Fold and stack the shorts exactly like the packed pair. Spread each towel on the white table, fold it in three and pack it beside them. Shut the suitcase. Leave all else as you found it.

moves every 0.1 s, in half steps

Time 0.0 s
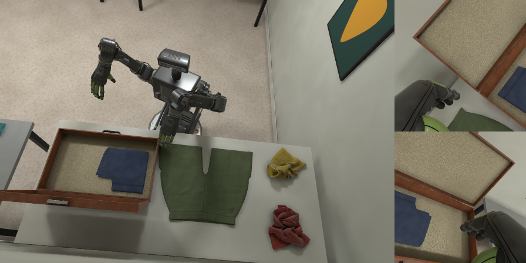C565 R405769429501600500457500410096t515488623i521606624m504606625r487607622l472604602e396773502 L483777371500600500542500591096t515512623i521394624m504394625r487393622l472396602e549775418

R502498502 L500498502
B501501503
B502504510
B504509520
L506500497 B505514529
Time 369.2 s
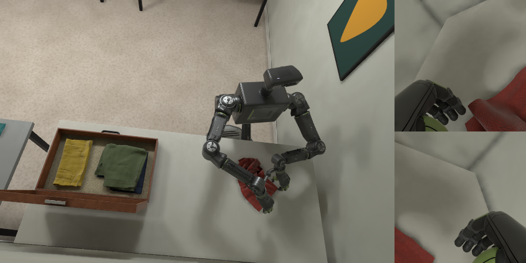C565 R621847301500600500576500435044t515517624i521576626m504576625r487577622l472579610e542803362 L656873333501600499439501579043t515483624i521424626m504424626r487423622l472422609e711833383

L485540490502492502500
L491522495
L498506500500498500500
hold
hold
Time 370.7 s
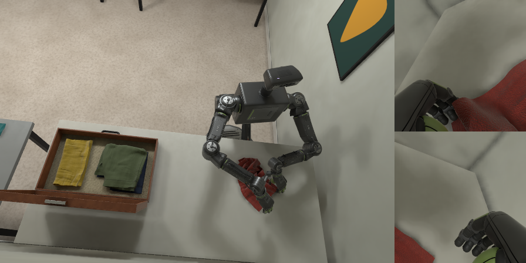C565 R621847301500600500576500435044t515517624i521576626m504576625r487577622l472579610e542803362 L655879331500600501436500577043t515483624i521424626m504424626r487423622l472422609e708836383

L500504502
L500504502
L500504502
Lm500499500
hold
L500504502m500499500
Li500500499
hold
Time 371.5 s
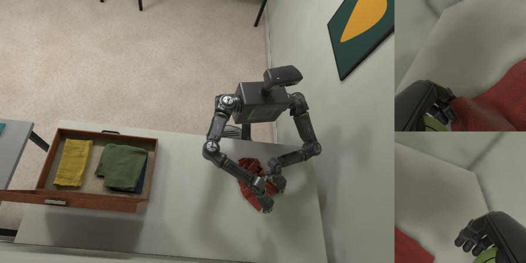C565 R621847301500600500576500435044t515517624i521576626m504576625r487577622l472579610e542803362 L655880331500600500436500577044t515483624i521424625m504424625r487423622l472422609e707836383

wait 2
Lt500495500i500504500m500504500r500505500l501504500
hold
Lt500495500i500504501m500504501r500505500l500504500
Lt500495500i500503501m500504501r500505500l500504500
L501504504i500504500m500504500r500505500l500504500
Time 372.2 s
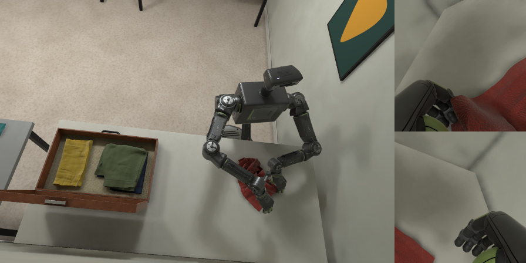C565 R621847301500600500576500435044t515517624i521576626m504576625r487577622l472579610e542803362 L654880331500600500436500577035t515478624i521428626m504429625r487430622l472427609e707836383

Lt500495500i500506500m500505500r500505500l500504500
Lt500495500i500505500m500505500r500505500l500505500
L500504502t500495500i500505500m500504500r500505500l500505500
Lt500495500i500506500m500504500r500505500l500506500
Lt500495500i500505500m500504501r500505500l500506500
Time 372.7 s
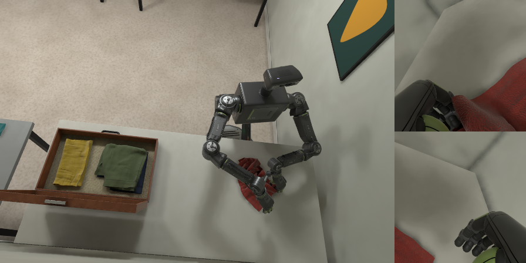C565 R621847301500600500576500435044t515517624i521576626m504576625r487577622l472579610e542803362 L654880331500600500436500577021t514473625i521436625m504436625r487438622l472435610e707836383

Lt501494500i500505500m500504501r500505500l500506500
Lt501494500i500506500m500505500r500505500l500506500
Lt501494500i500506500m500505500r500505500l500506500
Lt500494500i500506500m500505500r500505500l500506500
L501502504t500493499i500506499m500505500r500505500l500506500
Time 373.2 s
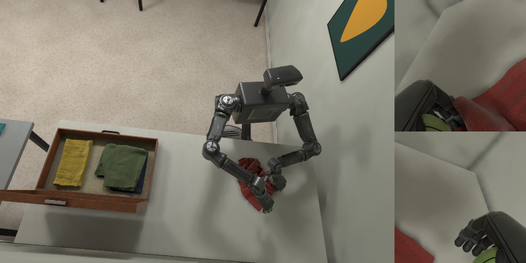C565 R621847301500600500576500435044t515517624i521576626m504576625r487577622l472579610e542803362 L654880331500600500436500577008t515467625i521444626m504444625r487446622l472445610e707836383

Lt500492499i500507499m500505500r500506500l500506500
Lt500496499i500507499m500505500r500506500
Li500505499m500506499l501503499
Li500502499m500507499
Lt501488497i500507498m500503498
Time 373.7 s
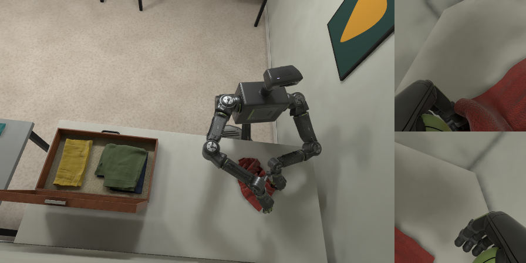C565 R621847301500600500576500435044t515517624i521576626m504576625r487577622l472579610e542803362 L654879331500600500436500577003t515468626i521449626m504449626r487453622l473451609e707836383

Lt502474491i499512495m501506496
Lt504462483i498518492m501509495
Lt505460480i497521490m501511494
hold
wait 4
R504508501 L507502507
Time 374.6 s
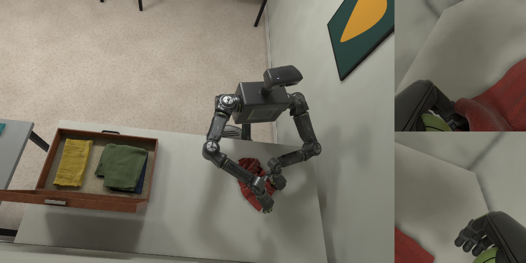C565 R621847301500600500576500435044t515517624i521576626m504576625r487577622l472579610e542803362 L654879331500600500436500577001t515464625i521449626m504448626r487453622l473451609e707836383

R506518503 L514500512500502502500
R508526503 L518498516500504502500
R510526503e506506499 L519496518500504500500
R510528503 L519494520
R508530503 L519492522500504500500
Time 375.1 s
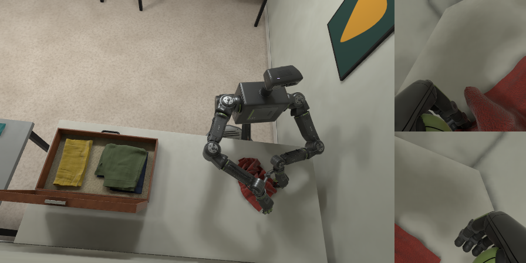C565 R623855301500600500576500435044t515517624i521576626m504576625r487577622l472579610e543805362 L659878335500600500438500578001t515464625i521449626m504448626r487453622l473451609e713836385

R508534503 L521490519
R510532503 L521490519500504500500
R510530503 L519492518500504500500
R508528503 L518492516500504500500
R506524503 L514492514
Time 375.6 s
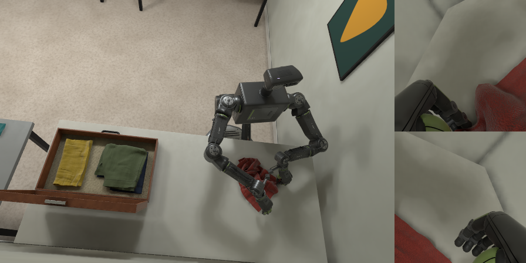C565 R625864302500600500576500435044t515517624i521576626m504576625r487577622l472579610e546810361 L664877339500600500441500581001t516464625i521449626m504448626r487453622l473451609e719836389

R506520503 L512492513500502500500
R504512503 L507496509
hold
hold
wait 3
R498496500
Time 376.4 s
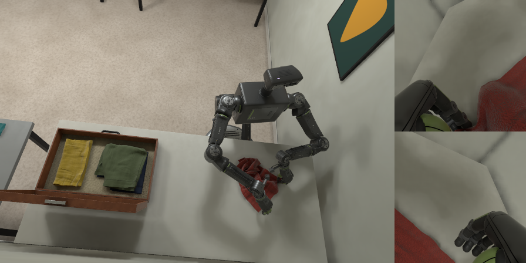C565 R626866302500600500576500435044t515517624i521576626m504576625r487577622l472579610e546812361 L665876341499600500441500581001t516464625i521449626m504448626r487453622l473451609e721835391

hold
hold
hold
R500508502
R500518502498502500500
R500526502
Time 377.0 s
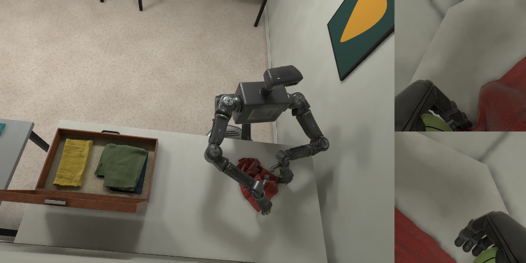C565 R626868301500600500576500435044t515517624i521576626m504576625r487577622l472579610e547813361 L665876341499600500441500581001t516464625i521449626m504448626r487453622l473451609e721835390

R500528500500504498500
R500530500500504500500
R500528502500504500500
R498526502500504500500e506510499
R498522500e506506499
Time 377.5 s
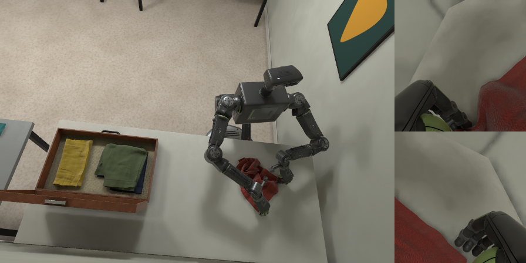C565 R626876301500600500574500432044t515517624i521576626m504576625r487577622l472579610e547816361 L665876341499600500441500581001t516464625i521449626m504448626r487453622l473451609e721835390

R500510500500502500500
L500498502
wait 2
R498498502
R498500502
R500504502
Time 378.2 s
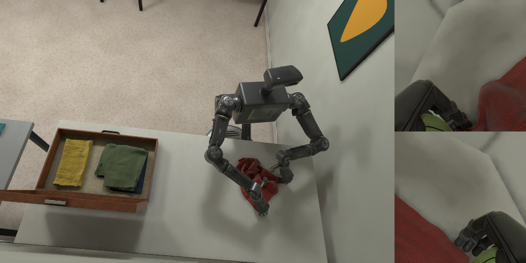C565 R626878301500600500573500432044t515517624i521576626m504576625r487577622l472579610e548817361 L665876341499600500441500581001t516464625i521449626m504448626r487453622l473451609e721835391

R500504502
R500504502
R498504502
R500504502
R500504502i500501500
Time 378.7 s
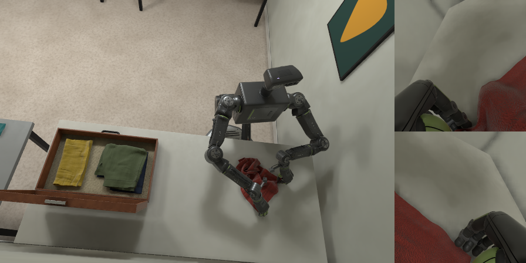C565 R626879301500600500573500432044t515517624i521575625m504576625r487577622l472579610e548817361 L665876341499600500441500581001t516464625i521449626m504448626r487453622l473451609e721835391

hold
R498506502
Rt500501501
Rm500501500
Ri501502500
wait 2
Rt500506500i500495500m500495500r500494499l500496500
hold
R499504504i499495500m500495500r500494500l500496500
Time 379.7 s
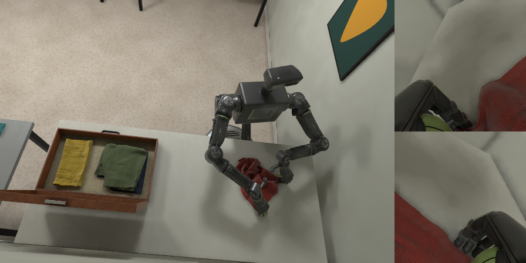C565 R626879301500600500573500432039t515519625i521573625m504573625r487573621l472576610e548817361 L665876341499600500441500581001t516464625i521449626m504448626r487453622l473451609e721835391

Rt500507499i500495500m500495500r500495500l501496500
Rt500507499i500495500m500495500r500495500l501496500
Ri500495500m500495500r500495500l500495500
R500504502t501505500i500495500m500495500r500495500l500496500
Ri500495500m500495500r500495500l500495500
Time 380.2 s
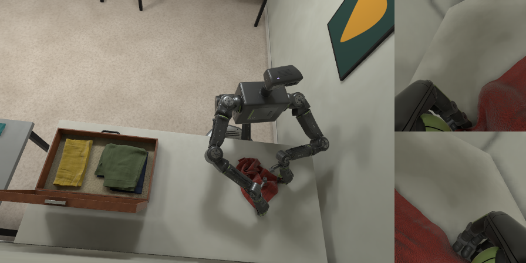C565 R626879301500600500573500432025t514525624i521566625m504565625r487565622l472570610e548817361 L665876341499600500441500581001t516464625i521449626m504448626r487453622l473451609e721835390

Rt501504500i500495500m500495500r500495500l500495500
R498506502t500505500i500495500m500495500r500495500l500494500
Rt500506500i500495500m500495500r500495500l500494500
Rt500506500i500494500m500495500r500495500l500494500
Rt500506500i500494500m500495500r500495500l500494500
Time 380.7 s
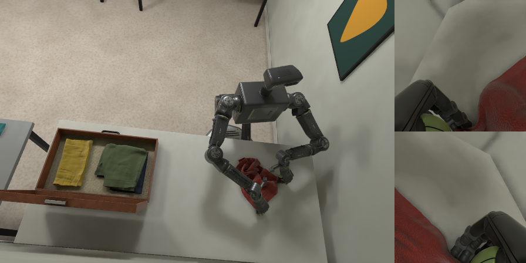C565 R626879301500600500573500432013t514530625i521558626m504558625r487557622l472561610e548818361 L665876341499600500441500581001t516464625i521449626m504448626r487453622l473451609e721835391

R500506502t501507500i500494500m500495500r500495500l500494500
Rt501502499i500493499m500494499r500495500l500494500
R499506504i500493499m500493499r500495500l500494499
R499506504i500493498m500493499r500495500l501494499
R499504504m500493499
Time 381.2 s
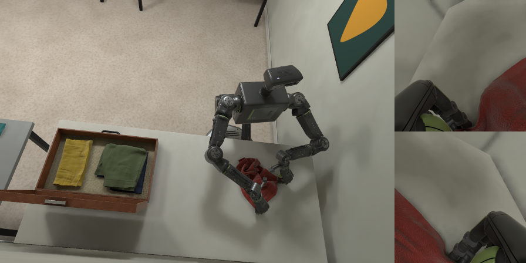C565 R626879301500600500573500432006t515530625i522551626m504552626r487549622l472551609e548817361 L665876341499600500441500581001t516464625i521449626m504448626r487453622l473451609e721835391

Rt501515496i499493497m501496497
Rt503529490i498487494m501494495
Rt504538483i497481491m501491494
hold
R500506502
Rt504535483i497479490m501489494
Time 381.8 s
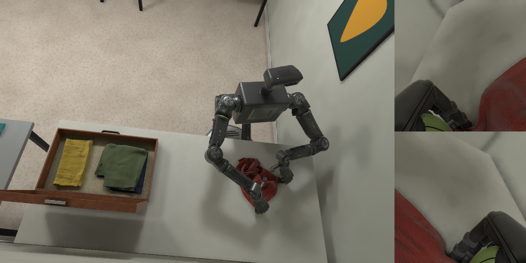C565 R626879301500600500573500432002t515534624i522550626m503551625r487547622l473549609e548818361 L665876341499600500441500581001t516464625i521449626m504448626r487453622l473451609e721835391

Rt504536484
Rt505536483
Rt505537483i497478489m504489495
Rm504488495
hold
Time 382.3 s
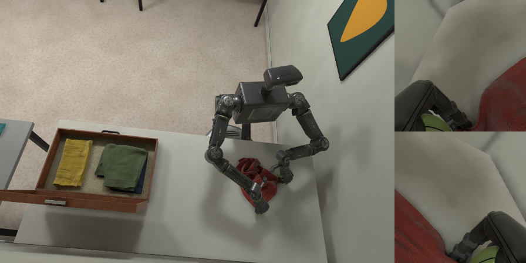C565 R626879301500600500573500432002t516534624i522550626m508550626r487547622l473549609e548818361 L665876341500600500441500581001t516464625i521449626m504448626r487453622l473451609e721835391

hold
R495492505498500498500 L500488502500500498500
R491476507498502498500 L501476504498500498500
R489462506497504496500 L499470504496500497500e501482492
R489454506496502497500 L499468504496498497500e500470486
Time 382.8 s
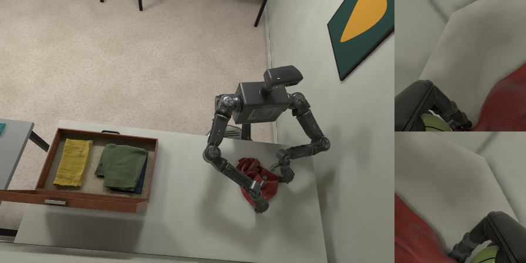C565 R624874301502600498572497431001t516534624i522550626m509550626r487547622l473549609e545816362 L666872341501600498441503581001t516464625i521449626m504448626r487453622l473451609e721833390

R487452506496502497500 L499464504497498496500e500462484
R489450508495504495500 L499460504497500496500e500454484
R487446506493504495500 L498456500495502495500e500448484
R485446508493506495500 L498450500493504495500e500446486
R483444510493508495500 L496444501491506495500e500438488
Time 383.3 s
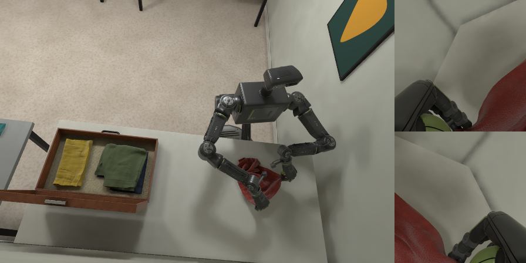C565 R621860303506599492568490428001t516534624i522551626m509550626r487547622l473549609e538810364 L665860341505600493443509581001t516464625i521449626m504448626r487453622l473451609e721821385

R481442511491510495500 L496442499491510493500e501426490
R479436511491512493500 L496438497491512493500e503416494
R478434513491512493500 L496434497489512493500t504462481e498418498
R476430515489512493500 L494430497489510493500e498418502
R478428515489512491500 L493428495489512493500e493414507
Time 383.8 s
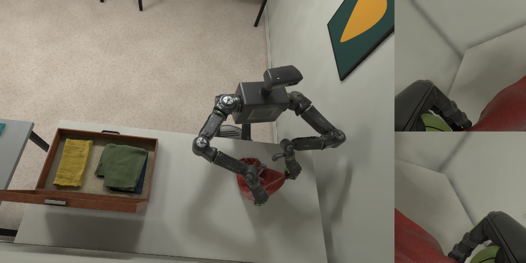C565 R615842305511598482559479422001t515534624i522551626m509550626r487547622l473549609e529804368 L664842339511598482452521585000t516464625i522448626m504448626r487453622l473451609e722799384

R478428515489512491500 L493428495489514491500e497432510
R478426517489512493500 L495424495489514491500e497454510
R480424517489512493500 L497424492489512493500e502462512
R484422516489512493500 L499422492487512494500
R486422516487514494500 L501422492485514494500
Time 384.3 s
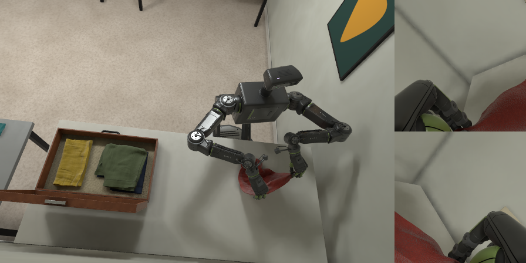C565 R609822309515594470548466419001t515535624i522551626m509551627r487547622l473549609e522798374 L663822336515594470465533588000t516463625i522448626m504448626r487453622l473451609e722784388

R488422516485514494500 L501422492485514494500
R490422513483512494500 L503422490483512494500
R490422513483512494500e495472509 L502422488483512494500e509468521
R491420511485512494500e497470508 L502422486483512494500
R491422511485512494500m496488493e501474506 L502422486483514494500
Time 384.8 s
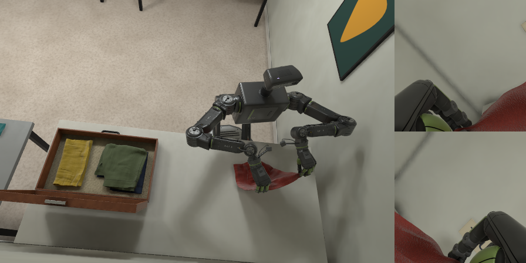C565 R606801311516587454536452420001t515535624i523551626m508551627r487547622l473549609e520791376 L663801331516588455478548585000t516463625i522447626m504448626r487453622l473451609e724776393

R493424511483512494500e504476503 L502424486483514494500
R495424509483512494500m499487493e506472503 L502424484483512494500
R497426506483512494500t507536483 L502428484483512494500
R497428504485512496500 L502428486483512494500e507498507
R497430504485510496500m504487493 L502432488485510496500e505498505
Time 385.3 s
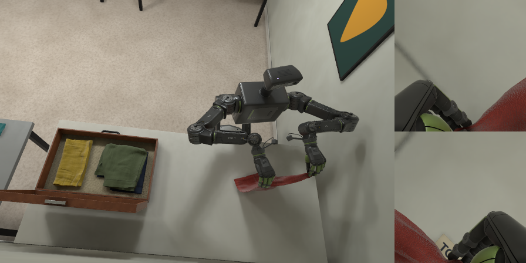C565 R605781312514579440524438425000t511536624i522550626m501551627r487547622l473549609e521784377 L663781326514579440491561579000t516462625i522447626m504448626r487453622l473451609e726772397

R499432504485508496500 L504434487488508498500e503492508
R501436504488508498500 L505434489488506498500e501488510
R502438502490508497500 L505438489488506498500e501488510
R506442501490506499500 L507442489488506500500
R506444499490504499500m504486493 L509444489490506499500
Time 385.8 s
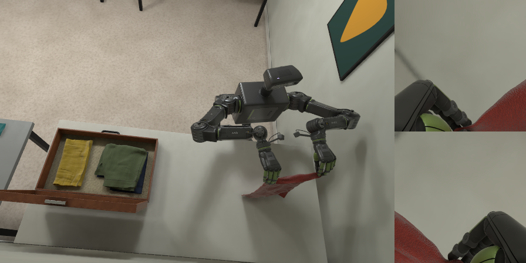C565 R605764312512572431518430431000t511537624i522550626m501551627r487547622l473549609e526778377 L665764322512572432496569572000t516462625i522447627m504448626r487453622l473451609e727770399

R506446499490504499500 L509448489490506499500
R506450499492506497500 L507450491490504499500
R506454499492504497500 L507454491492504499500
R506456499492504499500 L505458493492504499500
R506460499492504499500 L505460493492504499500
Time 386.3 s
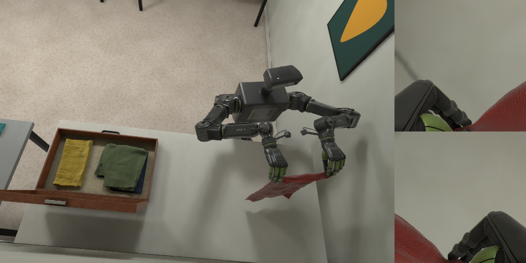C565 R607751311510566425514425435000t511537624i523550626m503551627r487547622l473549609e531773376 L666752318510567426500574567000t517462625i522447627m504447626r487453622l473451609e726768400

R504466499494504499500e512482502 L505464495492504499500e499490506
R502480502 L504478497
R501492504498500500500
hold
hold
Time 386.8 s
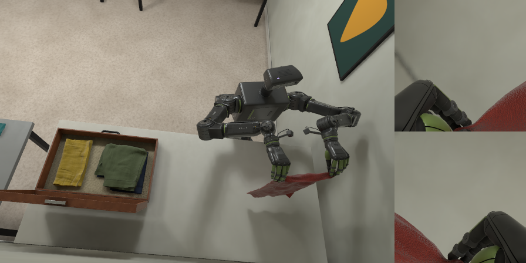C565 R607748310509564424513423437000t511537624i523550626m503551627r487547622l473549609e532770376 L667748317509565424501576565000t517462625i522446627m504447626r487453622l473451609e726767401

hold
hold
hold
L501498506
hold
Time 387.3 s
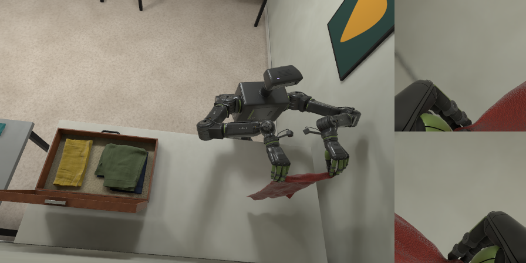C565 R607748310509564424513423437000t511537624i523550626m503551627r487547622l473549609e532770376 L667748318509565424501576565000t517462625i522446627m504447626r487453622l473451609e726767401

hold
L498498502
hold
hold
hold
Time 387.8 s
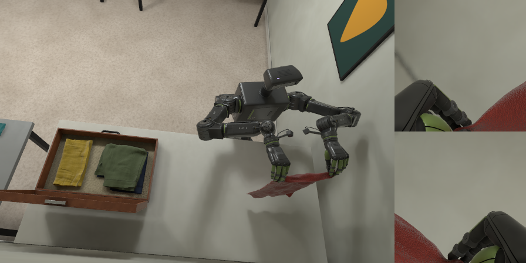C565 R607748310509564424513423437000t511537624i523550626m503551627r487547622l473549609e532770376 L667748318509565424501576565000t517462625i522446627m504447626r487453622l473451609e726767401

hold
hold
hold
hold
hold
